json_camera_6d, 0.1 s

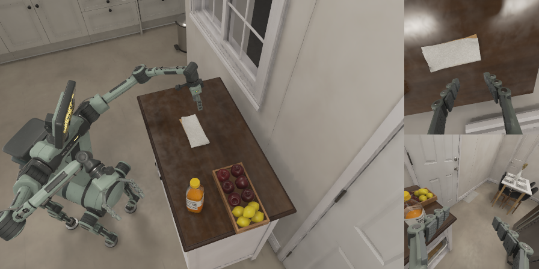R -257 262 1073, 67 74 4, -64 61 -47, 100. L -25 -170 1592, 12 54 83, -35 -76 55, 60. Camera 2226, 1 -60 -80
{"right": {"position": [-0.257, 0.262, 1.073], "rotation": [0.370, -0.290, -0.882, -0.641, 0.607, -0.469], "gripper": 0.100}, "left": {"position": [-0.025, -0.170, 1.592], "rotation": [-0.927, 0.360, -0.102, -0.354, -0.758, 0.548], "gripper": 0.060}}

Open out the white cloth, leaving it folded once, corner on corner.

{"right": {"position": [-0.257, 0.262, 1.073], "rotation": [0.370, -0.290, -0.883, -0.642, 0.607, -0.469], "gripper": 0.100}, "left": {"position": [-0.031, -0.198, 1.605], "rotation": [-0.924, 0.373, -0.088, -0.362, -0.773, 0.522], "gripper": 0.060}}
